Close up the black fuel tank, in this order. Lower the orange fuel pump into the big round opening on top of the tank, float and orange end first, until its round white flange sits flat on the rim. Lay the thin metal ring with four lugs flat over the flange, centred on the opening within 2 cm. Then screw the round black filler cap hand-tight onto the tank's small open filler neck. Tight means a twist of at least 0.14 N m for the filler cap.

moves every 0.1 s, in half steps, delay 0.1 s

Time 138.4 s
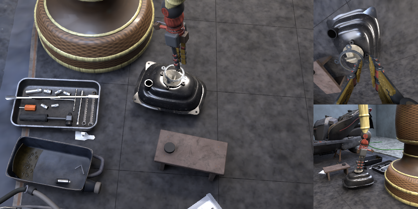C561 R536848492517597482546508588021e520676508

R500494502500500498500
Re421528558
Re366548599
Re388542584
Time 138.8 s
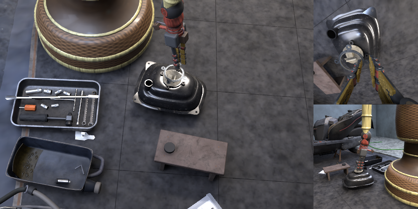C561 R536848492517597482546508588021e506678519

Re417538562
Re425534556
Re427532554
Re427532554
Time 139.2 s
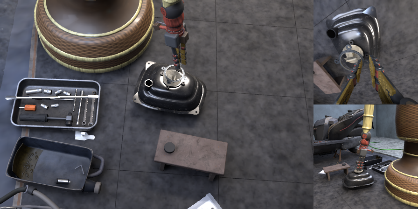C561 R536848492517597482546508588021e505679520

Re427532554
Re427534554
R500498498e429534552
Re429534552
R502494502
hold
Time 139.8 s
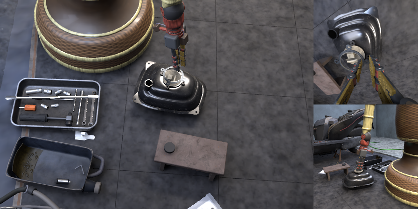C561 R534850491515597481546510588021e500682523

hold
hold
R504494504506498492500
R496498502512498492500
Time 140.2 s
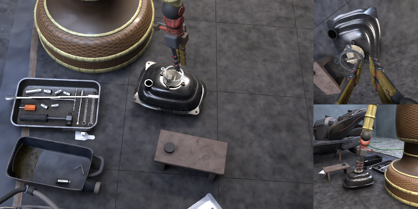C561 R536848492517597482546508588021e495683526

R492500500516498492500
R494498500514498494500
hold
hold
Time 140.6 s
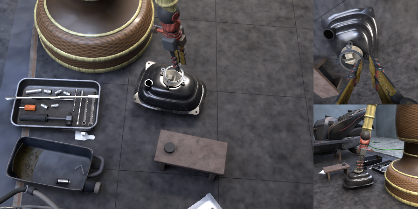C561 R535849492522597492545497589021e495682519

hold
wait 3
R498496502
hold
hold
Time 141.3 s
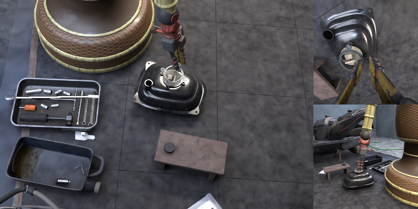C561 R535849492522597492545497589021e495681520

hold
R498504500
R494510498500502502500
R494514498
R498510498
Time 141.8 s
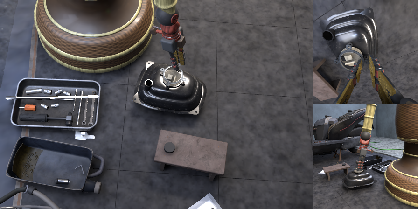C561 R535850492521597492546497589021e496683519

R498512500
R498510500498500500510
R500506500498500500509
hold
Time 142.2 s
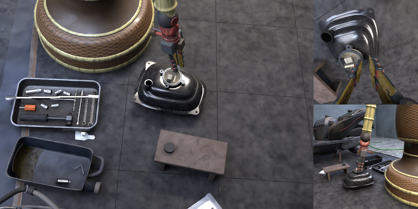C561 R534853491521597492546498589021e496686519

R500496500
hold
hold
hold
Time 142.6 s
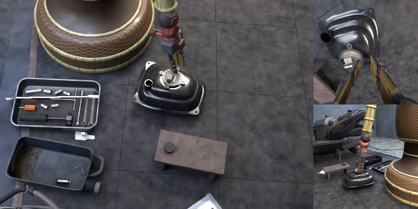C561 R534853491521597491546498589030e496686519

hold
R496472502
R494450498500500500532
R494438478
R491446452
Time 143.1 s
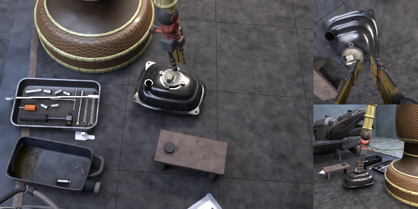C561 R534846490521597491546498589030e495679519

R492458420
R492470398502502500500
R490480388502510500500
R486488386500518502500
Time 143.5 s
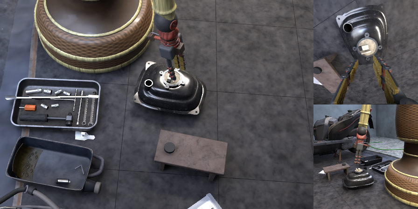C561 R532840471521597492548497588055e496673503

R484496386500526502500
R486504386500534502500
R484508390500540500500
R486510396498540500500
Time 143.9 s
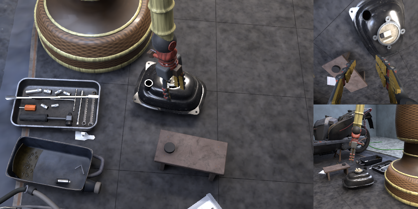C561 R529842449518598488566497575062e498674485

R490506414498534500500
R493504436498524500500
R495502452498518500500
R495500456498518500500
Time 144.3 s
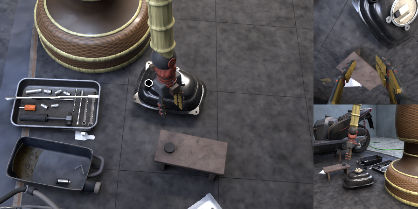C561 R527844435516598485579497561062e499676474

R495500456498518498500
R493502462498516498500
R493500464498514498500
R495498468498512500500
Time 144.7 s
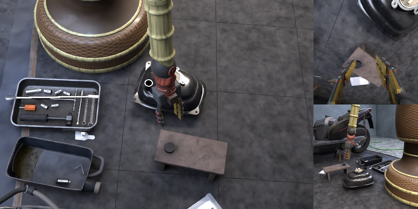C561 R526845426515597483585496552062e498678470

R495500470498512500500
R495502470500512500500e490526502
R493498470500514500500e486524504
R493494466500514500500
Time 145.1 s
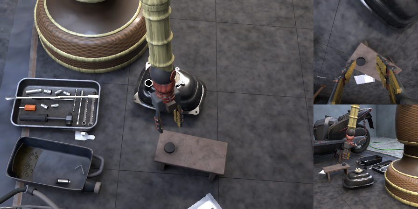C561 R526845420515597480589496545062e497680469

R491518458500518502500
R485544444500524502500
R493544440498520500500
R497542466
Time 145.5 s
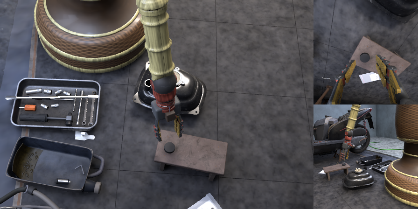C561 R524852410511597479594496534062e493692471

R502528494
R502510500
hold
hold
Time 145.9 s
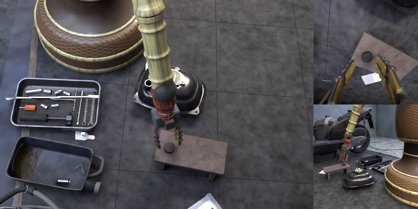C561 R525856409511597479594496533062e492699473

hold
R502510502e500528504
R504526504
R502532508
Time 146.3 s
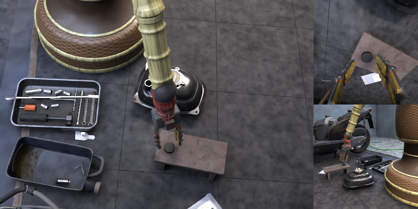C561 R525859409511597479594496533062e492702473

R504520502
R504514496
R500516500
R500506500
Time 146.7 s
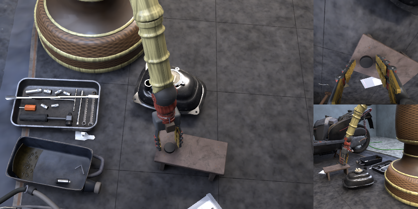C561 R526864409511597479594496533062e491709477

R500498500
hold
R498496502500498500475
hold
hold
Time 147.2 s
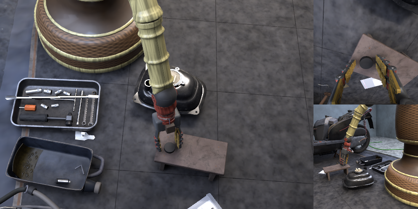C561 R526864409511597479594496534062e490710477

hold
hold
hold
hold
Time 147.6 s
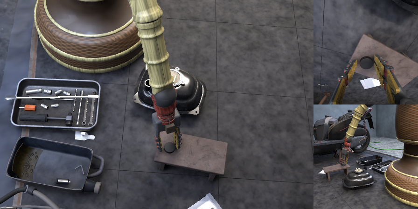C561 R526864409512597479594496534045e490710477

hold
hold
R498496502500502500495
hold
hold
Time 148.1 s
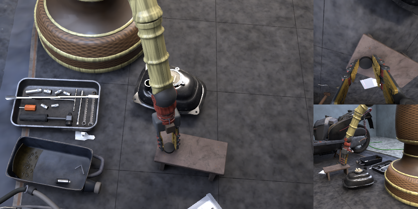C561 R526864409511597479594496533041e490710477

hold
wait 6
R500476502
R498456504
R498436510
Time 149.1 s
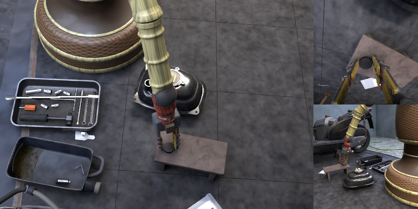C561 R525863409511597479594496533041e492704475

R493432528
R489426548500498500500
R485422562
R485436564502492504500
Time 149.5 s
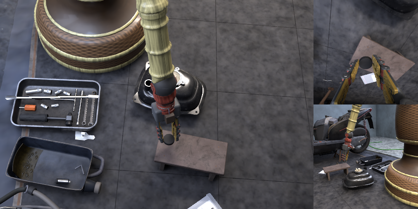C561 R524849416512597478594496534041e496683469

R487454560502488506500
R487466554502484506500
R487472558502478508500
R487478562502470510500
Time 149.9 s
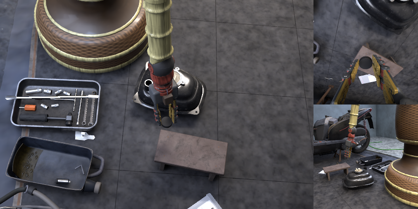C561 R521840428511597480591498542041e499671469

R485490564502466510500
R485494558502464510500
R487498554504462510500
R487500556504462510500
